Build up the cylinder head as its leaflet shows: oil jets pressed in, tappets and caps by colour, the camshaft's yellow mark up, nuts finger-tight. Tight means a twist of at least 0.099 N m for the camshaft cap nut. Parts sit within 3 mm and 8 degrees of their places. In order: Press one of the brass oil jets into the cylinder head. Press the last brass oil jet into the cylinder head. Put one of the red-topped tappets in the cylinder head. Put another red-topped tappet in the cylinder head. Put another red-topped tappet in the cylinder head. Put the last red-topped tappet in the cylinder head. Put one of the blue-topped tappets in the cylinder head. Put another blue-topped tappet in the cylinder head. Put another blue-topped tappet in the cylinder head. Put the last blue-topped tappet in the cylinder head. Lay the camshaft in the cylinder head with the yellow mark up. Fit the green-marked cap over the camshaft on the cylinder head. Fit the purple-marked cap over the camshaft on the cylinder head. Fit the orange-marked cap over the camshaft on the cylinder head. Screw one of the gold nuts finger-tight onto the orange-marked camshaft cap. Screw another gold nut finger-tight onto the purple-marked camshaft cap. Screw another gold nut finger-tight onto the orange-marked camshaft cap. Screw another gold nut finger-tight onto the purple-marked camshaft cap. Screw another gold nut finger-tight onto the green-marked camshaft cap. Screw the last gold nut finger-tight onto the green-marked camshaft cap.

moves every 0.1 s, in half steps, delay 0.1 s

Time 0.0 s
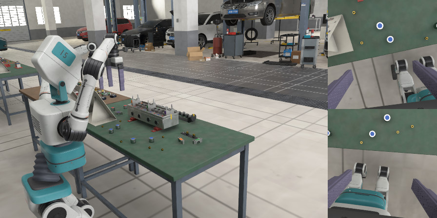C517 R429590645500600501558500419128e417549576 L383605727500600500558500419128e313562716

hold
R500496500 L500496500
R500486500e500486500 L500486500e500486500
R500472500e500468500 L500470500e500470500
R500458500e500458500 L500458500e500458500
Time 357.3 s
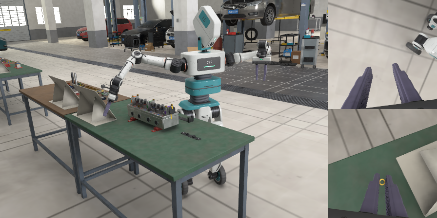C517 R386662753459590487469499595012e445568822 L680623795500600500410500543044e709579860

R563452497500412498500
R567454497500412498500
R571456500500410498500e515532579
R573460500500410498500
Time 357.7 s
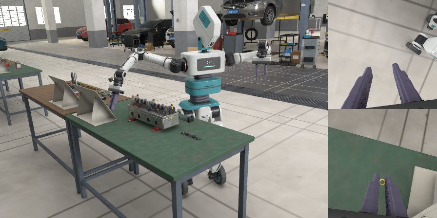C517 R401651753476590465417499555012e450569841 L680623795500600500410500543044e709579860

R576464503500410498500
R578466505500410498500
R580468505501410496500
R582472508501410496500
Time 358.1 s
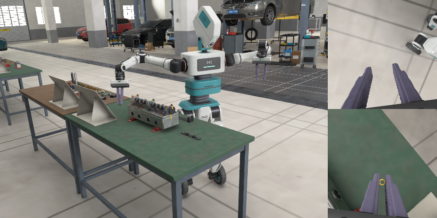C517 R417644754503591458400499491012e451578849 L680623795500600500410500543044e709579860

R583476510500410498500
R585478512500410498500
R585480514502410498500
R583484516502412498500
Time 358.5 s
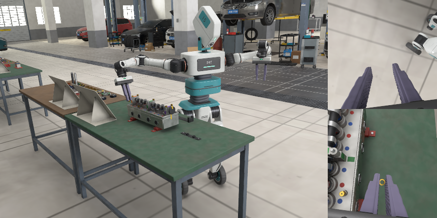C517 R438638757531591472434500425012e449582845 L680623795500600500410500543044e709579860

R580488518500412498500
R580492520500410498500
R580494520500412500500
R576496519500424500500
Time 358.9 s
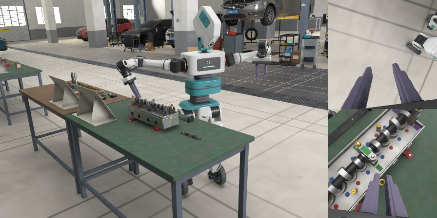C517 R453637761541591494487499401012e446583837 L680623795500600500410500543044e709579860

R574500517500442498500
R557508512500466498500
R532518505
R512516502500498498500
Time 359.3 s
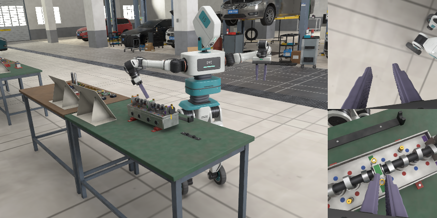C517 R466639763542591507516500401012e445584833 L680623795500600500410500543044e709579860

hold
R500500500
R500500500
hold
R500504500
R500508500500500502500
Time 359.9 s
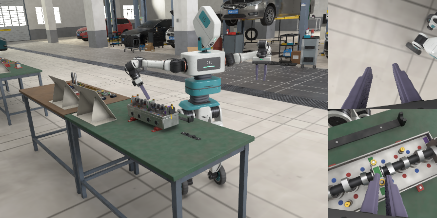C517 R466639763542590507516500401012e445584833 L680623795500600500410500543044e709579860

R500510500
R500510500
R500510500
R500510500
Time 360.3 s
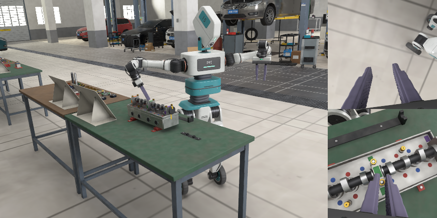C517 R466641763541591507517500401012e445584833 L680623795500600500410500543044e709579860

R500510500
R498510500
R498514500
R498500500
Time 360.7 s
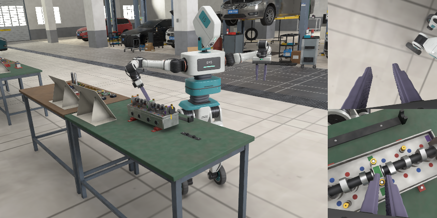C517 R466642763542591507517499401012e445584833 L680623795500600500410500543044e709579860

hold
hold
hold
hold
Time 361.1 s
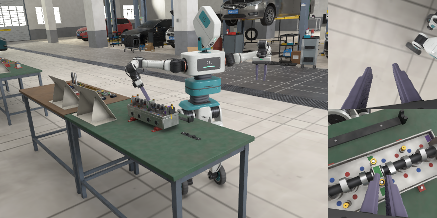C517 R466642763542591507517500401012e445584834 L680623795500600500410500543044e709579860

hold
R498500500500500500510
hold
hold
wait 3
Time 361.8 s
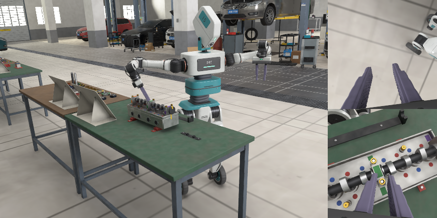C517 R466642763542591507517500401022e445584834 L680623795500600500410500543044e709579860

R502502500499490506500
R502502502495464521500
R499502504489440533500
R496502501483432536500
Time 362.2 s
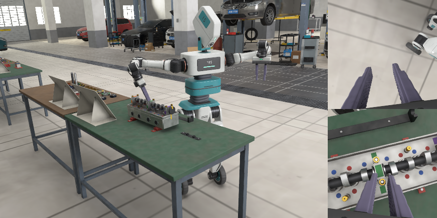C517 R466643764522597512547500412022e444583831 L680623795500600500410500543044e709579860

R494502499477432533500
R494502499476432527500
R494502497479432519500e504516527
R496502497487432508500
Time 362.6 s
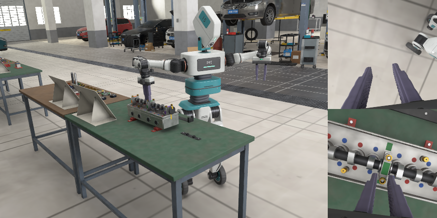C517 R464643764500600501585500447022e445584835 L680623795500600500410500543044e709579860

R500502498496444501478
R500500500500470500500
hold
hold
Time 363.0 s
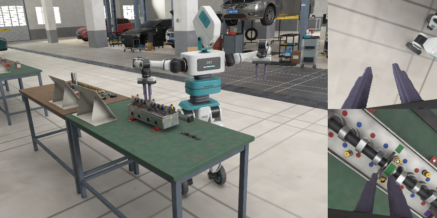C517 R464643763500600500594500465012e445585835 L680623795500600500410500543044e709579860

hold
hold
hold
hold
R500500502500548500500
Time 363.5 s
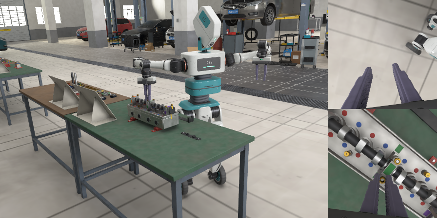C517 R464643763500600500593500464012e445585835 L680623795500600500410500543044e709579860

R500502502500596500500e502492500
R500502502502614500500
R500502502502616500500
R500502502500618500500e502488500
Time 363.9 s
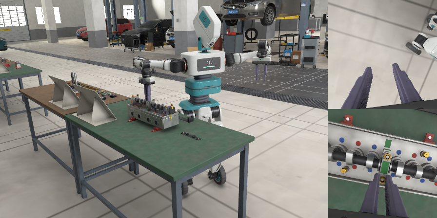C517 R464643763500600500551500414012e446582836 L680623795500600500410500543044e709579860

R500502502500616500500
R500502502502616498500
R500502502502616498500e502488498
R500502502500614500500
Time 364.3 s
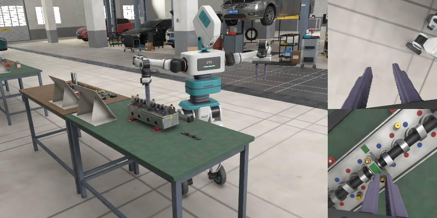C517 R464643763500600500466500406012e446579836 L680623795500600500410500543044e710579860

R500502502500614500500
R500502502502616500500e502482498
R500502502502616498500
R500502502502614498500
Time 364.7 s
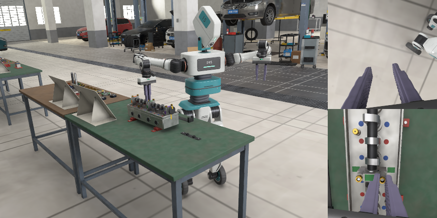C517 R464643763500600500406500466012e447575836 L680623795500600500410500543044e709579860

R500502502502614500500e502486500
R500502502500616500500
R500502502500616498500
R500502502502616498500
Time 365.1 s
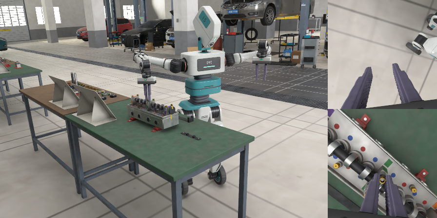C517 R464643763500600499419500559012e448571837 L680623795500600500410500543044e709579860

R500502502502614500500e504480499
R500502502500614500500
R500502502500616500500
R500502502500616500500e507480497
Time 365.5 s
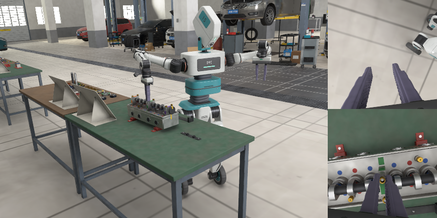C517 R464643763500600499482500598012e449566836 L680623795500600500410500543044e709579860

R500502502500616498500
R500502502500614498500
R500502502500606500500
R500502502502568500500
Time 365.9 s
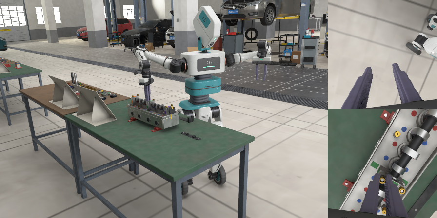C517 R464643763500600499570501571012e451561836 L680623795500600500410500543044e709579860

hold
hold
hold
R500502502500500500510
R500502502500500500509
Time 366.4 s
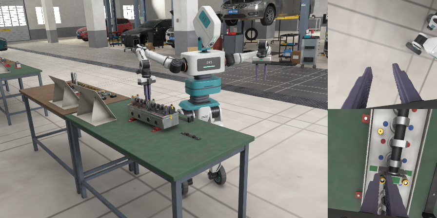C517 R464643763500600500578500563012e452560836 L680623795500600500410500543044e709579860

hold
hold
hold
R500500498500498500500
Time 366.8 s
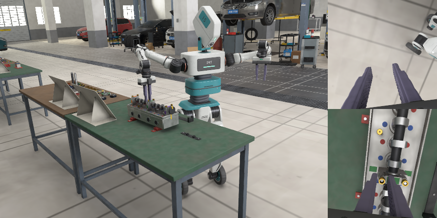C517 R464644764500600500578500563021e452560836 L680623795500600500410500543044e709579860

R500500498500472500500e494514499
R500500498500426500500
R500500500500396500500
R500500500500386500500
